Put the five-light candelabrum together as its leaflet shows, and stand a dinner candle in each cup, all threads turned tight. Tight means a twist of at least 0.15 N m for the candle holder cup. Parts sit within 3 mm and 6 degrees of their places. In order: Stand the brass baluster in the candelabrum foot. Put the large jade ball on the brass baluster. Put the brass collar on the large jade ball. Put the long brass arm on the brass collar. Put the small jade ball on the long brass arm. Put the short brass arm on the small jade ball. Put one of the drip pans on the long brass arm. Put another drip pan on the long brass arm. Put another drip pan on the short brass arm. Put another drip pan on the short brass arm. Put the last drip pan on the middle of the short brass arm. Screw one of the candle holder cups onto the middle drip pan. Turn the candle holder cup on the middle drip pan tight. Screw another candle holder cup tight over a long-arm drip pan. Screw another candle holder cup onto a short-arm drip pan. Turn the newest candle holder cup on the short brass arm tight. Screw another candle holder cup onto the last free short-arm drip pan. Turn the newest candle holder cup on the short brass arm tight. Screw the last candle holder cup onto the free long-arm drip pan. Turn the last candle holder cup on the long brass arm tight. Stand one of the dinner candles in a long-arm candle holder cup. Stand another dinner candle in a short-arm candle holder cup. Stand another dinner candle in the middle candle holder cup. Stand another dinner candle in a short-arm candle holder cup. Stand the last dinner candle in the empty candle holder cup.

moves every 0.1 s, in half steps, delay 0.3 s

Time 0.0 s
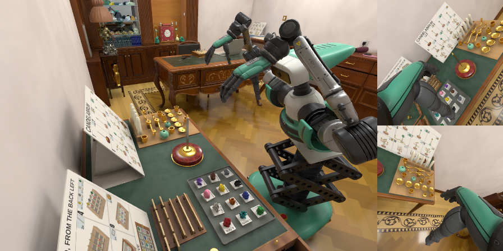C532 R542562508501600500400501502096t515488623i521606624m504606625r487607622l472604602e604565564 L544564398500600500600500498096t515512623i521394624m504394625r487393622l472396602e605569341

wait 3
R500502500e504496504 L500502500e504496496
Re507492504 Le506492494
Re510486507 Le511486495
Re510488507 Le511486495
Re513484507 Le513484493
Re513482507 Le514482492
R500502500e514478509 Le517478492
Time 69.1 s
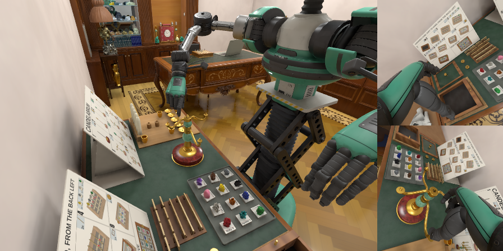C532 R489595433499600500483499401038t515509618i515581613m506544575r490540566l478539559e522521531 L564565310500600500592500539096t515512623i521394624m504394625r487393622l472396602e669534333

R479552593501510499500t500501498i500499499
R483552594501510499500
R487550596500510500500
R494550595500510500500i500501500
R500550595500508500500
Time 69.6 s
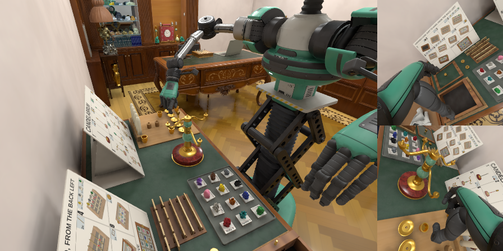C532 R481608456500600500474500403032t515514610i516579610m506544574r490540566l478539559e530526543 L564565310500600500592500539096t515512623i521394624m504394625r487393622l472396602e669533333

R503550592500508500500
R503552586500508500500
R502550559
R501544530501502499500
R500528506
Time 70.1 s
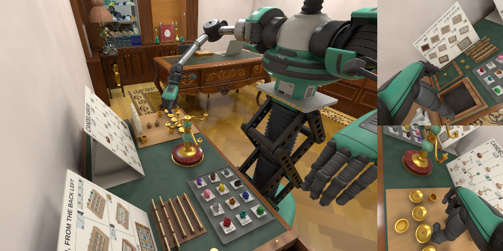C532 R480621480500600500466500406033t515514609i515580609m506544574r490540566l478539559e540530552 L564565310500600500592500539096t515512623i521394624m504394625r487393622l472396602e669533333

hold
hold
hold
hold
hold
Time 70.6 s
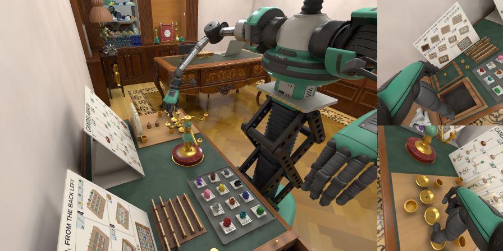C532 R480629486500600501465501406033t515514609i515580609m506544574r490540566l478539559e539532551 L564565310500600500592500539096t515512623i521394624m504394625r487393622l472396602e669533333

R501520501
R501542501e486512486
R501550501499500499500e482516481
R500542500
R501526501
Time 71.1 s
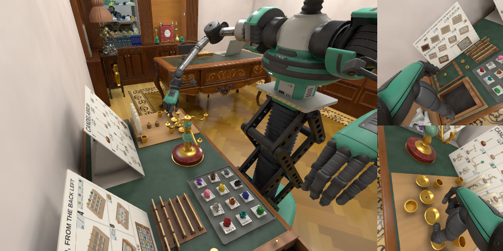C532 R480631486500600501465501406033t515514609i515580609m506544574r490540566l478539559e538533550 L564565310500600500592500539096t515512623i521394624m504394625r487393622l472396602e669533333

hold
hold
hold
hold
Rt501503498i501497498
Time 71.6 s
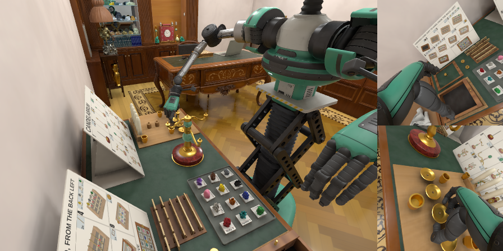C532 R481639486501600500465501406033t515514609i515580609m506544574r490540566l478539559e536536548 L564565310500600500592500539096t515512623i521394624m504394625r487393622l472396602e669533333

Rt501505498i501495498
hold
Rt500505499i500495500
Rt500504500i500495500
Rt500501500i500499500
Rt500502499i500498499r500500499
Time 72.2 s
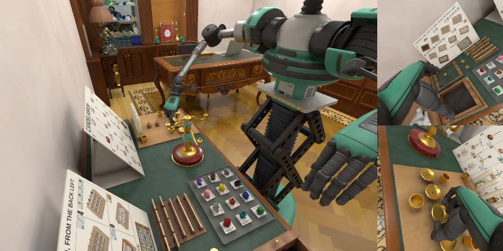C532 R481639486501600500465501406026t516519607i516575608m506544574r490540566l478539559e536535548 L564565310500600500592500539096t515512623i521394624m504394625r487393622l472396602e669533333

Rt501504498i501495498m500500497r500500497l501500498
hold
R500492500t500506499i501493498m500500497r500500497l501501497
R500480497m500500497r500500497
R500456494t500507498i501492497m500500497l500500498
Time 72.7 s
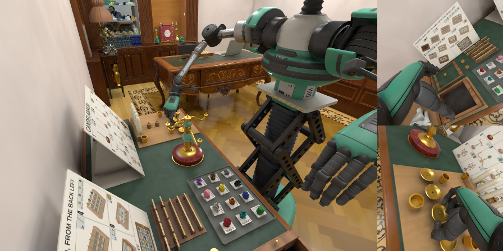C532 R480639486501600500465501406024t517519606i516574608m506544572r490540564l479539558e536535548 L564565310500600500592500539096t515512623i521394624m504394625r487393622l472396602e669533333

R504436487m500500497r500500497l500500498
R510422468
R518418444501502501500m500500497r500500497l500501498
R522418428
R525422425m500500497r499501498l500501498e494476497
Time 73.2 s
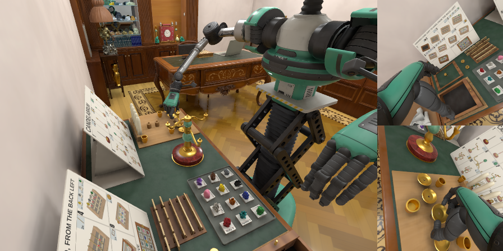C532 R481629485500600500465500406024t517519607i516574608m506544568r491540560l479540555e539531551 L564565310500600500592500539096t515512623i521394624m504394625r487393622l472396602e669533333

R524424424
R524426421
R525432417t499507498m500501499r500501499l500501499
R526436414
R527440410499502499500
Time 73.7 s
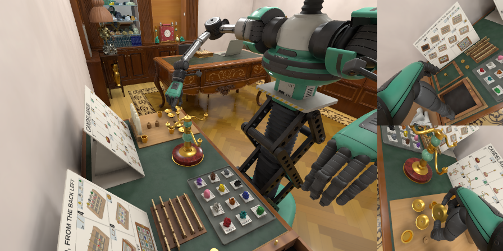C532 R487609466500600500464500407024t517519607i516574608m506544564r490541557l478541552e538525550 L564565310500600500592500539096t515512623i521394624m504394625r487393622l472396602e669533333

R527446407r500502499e458476454
R529452403500502500500e454474444
R530460402e452472433
R530466399
R530472399
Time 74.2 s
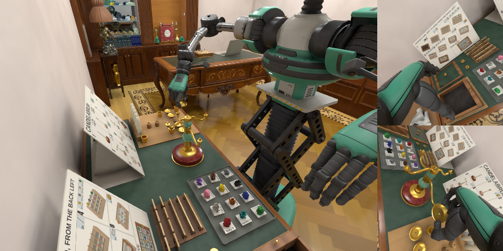C532 R493593443501600500464500407025t516519607i516574608m506545563r490543556l478542551e528520540 L564565310500600500592500539096t515512623i521394624m504394625r487393622l472396602e669533333

R530478396499502501500
R533486396
R532494394e471492406
R532498394e476494398
R533504396497502500500e485496398
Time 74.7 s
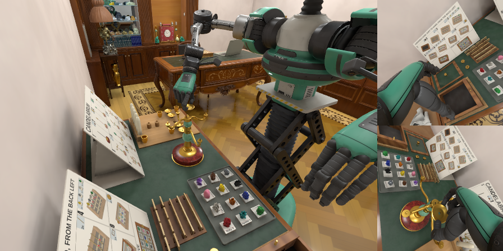C532 R501586417501600500463501407025t516519607i516574608m506545563r490543556l478542551e517516519 L564565310500600500592500539096t515512623i521394624m504394625r487393622l472396602e669533333

R531512403
R521514427
R513528459
R505518485
hold
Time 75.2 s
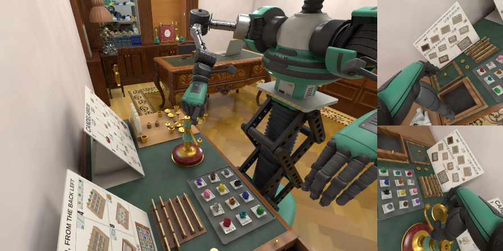C532 R509587391501600500462500407025t516519607i516574608m506545563r490543556l478542551e513517494 L564565310500600500592500539096t515512623i521394624m504394625r487393622l472396602e669532333

hold
hold
R497520500
R496538499
R496544499
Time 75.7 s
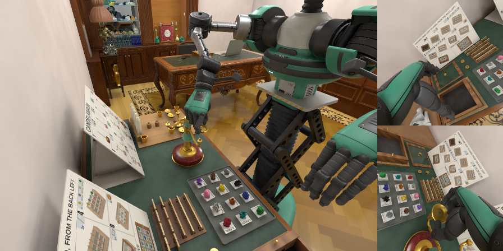C532 R510590387501600499462500407025t516519607i516574608m506545563r490543556l478542551e513518492 L564565310500600500592500539096t515512623i521394624m504394625r487393622l472396602e669532333

R497534500
R499526501
R501520501
R506514503
R508510503
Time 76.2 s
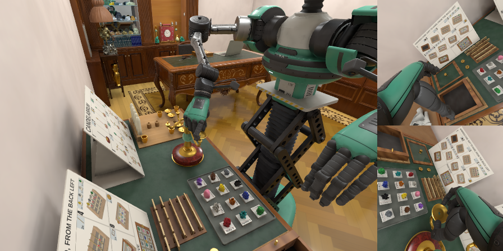C532 R509598387501600499462500407025t516519607i516574608m506545563r490543556l478542551e513523491 L564565310500600500592500539096t515512623i521394624m504394625r487393622l472396602e669532333

R506504503
hold
hold
R500500500
Rt500505498i501494498
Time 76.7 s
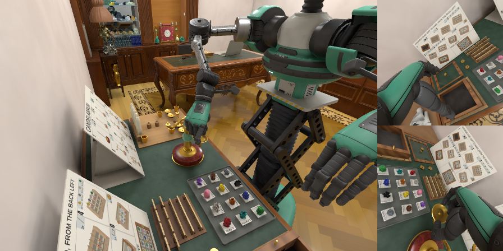C532 R511601388501600499462500407025t516519607i516574608m506545563r490543556l478542551e513525491 L564565310500600500592500539096t515512623i521394624m504394625r487393622l472396602e669532333

Rt500502500i500498500
Rt500499500i500501500
Rt499498500
Ri500503500
Rt499496502i499505501m500500502r500499501l500499501
Ri499505502m500499505r500499502l500500503
Rt500497502m500500506r500498506l500499504
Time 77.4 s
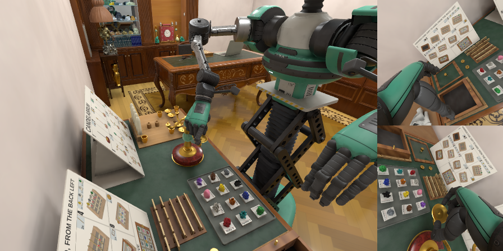C532 R511601387501600499462500407027t515518607i516575608m506545563r490543556l478542551e513525491 L564565310500600500592500539096t515512623i521394624m504394625r487393622l472396602e669532333

R500496503i500501501m500500506r500499504l501498506
R500476511m500500506r500499507
R500454525l500500502e498468530
R499450559500498500500m500499503r500499503l500500502e500462561
R498460593500496500500r500500502e507468596
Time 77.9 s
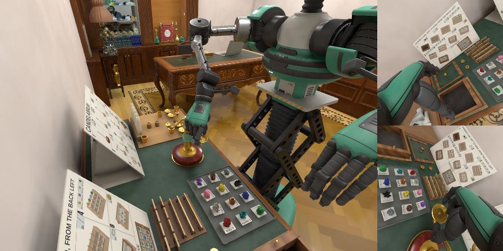C532 R511600388501600499462500407033t515514609i516580610m506544571r490541562l479540558e513524492 L564565310500600500592500539096t515512623i521394624m504394625r487393622l472396602e669532333

R494468614500496500500e516476618
R489474619501496499500l501499501e525482615
R484486619501496499500e535494617
R477496617501496499500e543502611
R467502615503496500500e551504604
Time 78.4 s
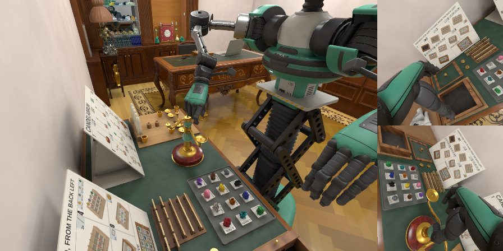C532 R509590410500600499464499407033t515514609i516580610m506543574r490540566l479539560e516517515 L564565310500600500592500539096t515512623i521394624m504394625r487393622l472396602e669531333

R463512614503494500500e554510593
R457516611501494499500e557512584
R453524607501494499500
R450538598501494499500
R455558585501494499500
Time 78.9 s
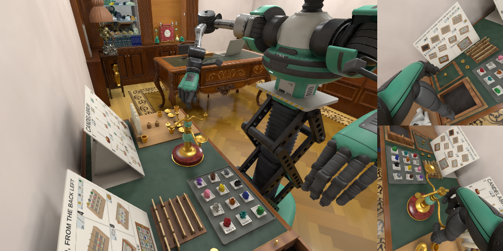C532 R501591440500600499468499405033t515514609i516580610m506543574r490540566l479539560e529519541 L564565310500600500592500539096t515512623i521394624m504394625r487393622l472396602e669532333

R468584559
R481604532
R493616513e474522473
R499612504e471526467
R501588499e479532473
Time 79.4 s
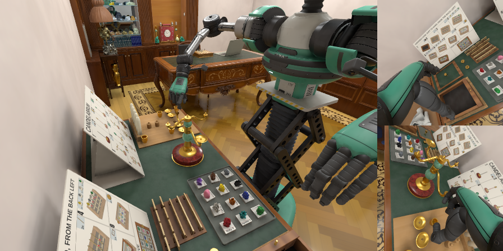C532 R492608458501600500471500404032t515514609i516580610m506543574r490540566l479539560e535524547 L564565310500600500592500539096t515512623i521394624m504394625r487393622l472396602e669532333

R501562499
R500530500
R501510501
hold
hold
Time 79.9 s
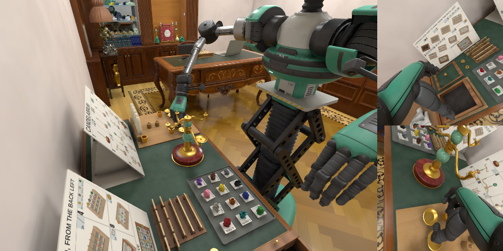C532 R492628459501600501471501404032t515514609i516580610m506543574r490540566l479539560e530531541 L564565310500600500592500539096t515512623i521394624m504394625r487393622l472396602e669532333

R501522501
R503542503
R503552503
R500542500
R500526500
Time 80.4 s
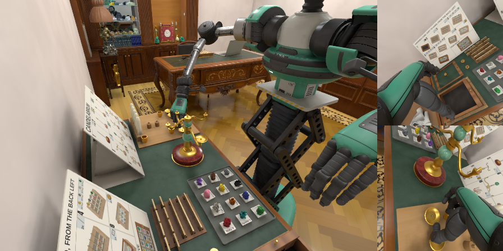C532 R492633459500600501471501404032t515514609i516580610m506543574r490540566l479539560e529533540 L564565310500600500592500539096t515512623i521394624m504394625r487393622l472396602e669532333

hold
hold
hold
hold
Rt501503498i501497498
